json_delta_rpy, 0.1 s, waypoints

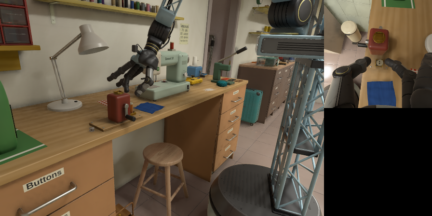R 626 433 123, 18 53 -83, 96 -27 4, 38, tips 0 -32 176, 30 123 159, 0 29 178, -30 124 157. Camera 205 1169 327, 35 -88 -32, -93 -38 3

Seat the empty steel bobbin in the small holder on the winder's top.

{"arm": {"position": {"x": -8.2, "y": 12.0, "z": 24.0}, "rotation": {"roll": -2.4, "pitch": 1.1, "yaw": -0.2}, "thumb": {"thumb_x": 0.0, "thumb_y": -1.9, "thumb_z": -0.1}, "index": {"index_x": 0.0, "index_y": 2.1, "index_z": -1.5}, "middle": {"middle_x": 0.0, "middle_y": 0.1, "middle_z": -0.1}, "ring": {"ring_x": 0.0, "ring_y": -0.1, "ring_z": 0.7}}}
